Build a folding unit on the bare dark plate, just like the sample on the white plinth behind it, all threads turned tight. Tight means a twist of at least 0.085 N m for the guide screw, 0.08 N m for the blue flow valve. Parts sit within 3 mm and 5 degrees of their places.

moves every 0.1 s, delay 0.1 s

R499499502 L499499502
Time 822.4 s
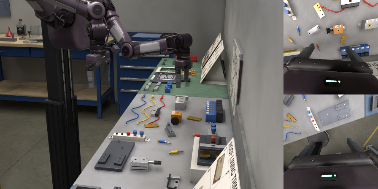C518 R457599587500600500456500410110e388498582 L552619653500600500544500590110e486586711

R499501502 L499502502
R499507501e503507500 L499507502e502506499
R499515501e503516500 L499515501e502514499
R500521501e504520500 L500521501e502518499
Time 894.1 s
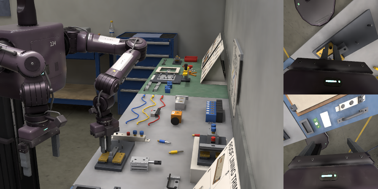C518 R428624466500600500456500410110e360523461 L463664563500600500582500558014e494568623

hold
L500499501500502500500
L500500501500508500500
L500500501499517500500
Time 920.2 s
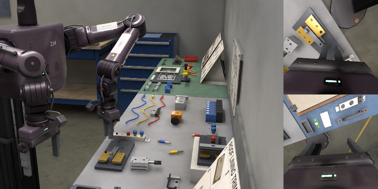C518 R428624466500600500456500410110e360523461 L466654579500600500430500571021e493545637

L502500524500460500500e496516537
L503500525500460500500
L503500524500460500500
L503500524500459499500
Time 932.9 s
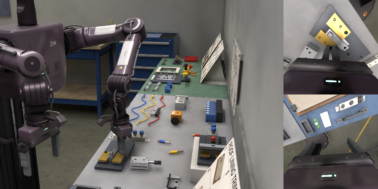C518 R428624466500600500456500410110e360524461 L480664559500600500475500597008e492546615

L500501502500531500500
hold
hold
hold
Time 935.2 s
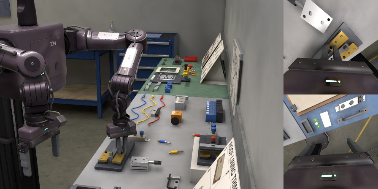C518 R428624466500600500456500410110e360524461 L480664559500600500419500441014e494562624

L500499501500445500500e500510505
L500500501500446500500
L499500501500446500500
L499499501500446500500
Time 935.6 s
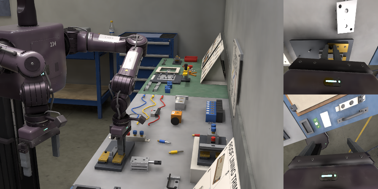C518 R428624466500600500456500410110e360524461 L480664559500600500489500401014e494567626

L499500502500445500500e499505501
L500500502500445500500e500497498
L500499501500445499500
L499499501500445500500e500499497
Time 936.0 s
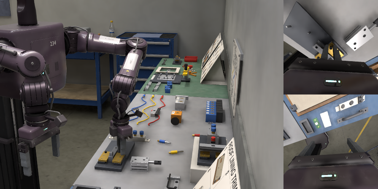C518 R428624466500600500456500410110e360523461 L480664559500600500567500425014e494569626

L499500501500446500500
L500499501500446500500e500499497
L499500502500445500500e500499498
L500499501500445500500e500501500
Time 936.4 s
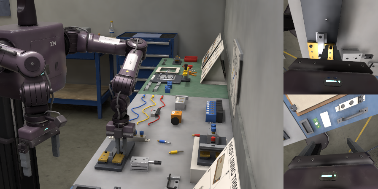C518 R428624466500600500456500410110e360523461 L480664559500600500600500499014e494568626

L499500502500445500500e500500499
L499499502500454500500
L499498501499469500500e500500501
L500499501500482500500
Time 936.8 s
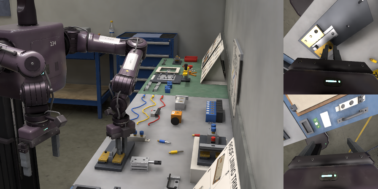C518 R428624466500600500456500410110e360523461 L480664559500600500575500566014e494569626

L500499501500493500500
hold
hold
L500499501500500500485
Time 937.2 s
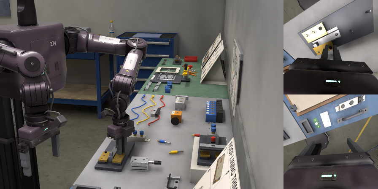C518 R428624466500600500456500410110e360523461 L480664559500600500567500574014e494569626

hold
hold
hold
hold
hold
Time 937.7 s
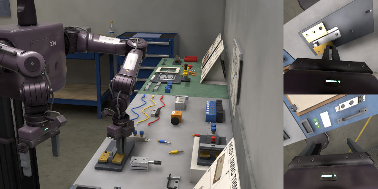C518 R428624466500600500456500410110e360523461 L480664559500600500567500574008e494569626

L500500502500504500500
L500500502500512500500
L500501502500525500500
L500501502500541500500
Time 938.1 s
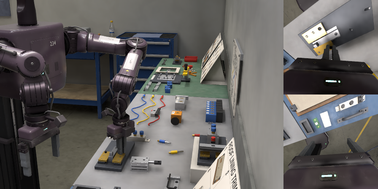C518 R428624466500600500456500410110e360523461 L480664559500600500577500564008e494568626

L500501502500551500500
L500501502500555500500e501487493
L500501502500555500500
L500501502500555499500
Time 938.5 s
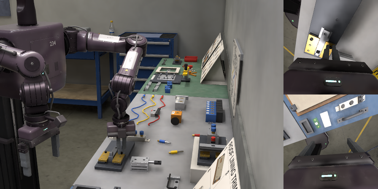C518 R428624466500600500456500410110e360524461 L480664559500600500600500493008e494563624

L500501502500555499500e500486491
L500500502500555500500
L500500502500555500500
L500500502500554500500
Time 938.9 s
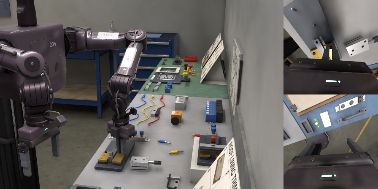C518 R428624466500600500456500410110e360524461 L480664559500600500562500421008e494557621

L500500502500554500500e498486489
L500500501500555499500
L500500501500555499500
L500500501500555500500e497485488
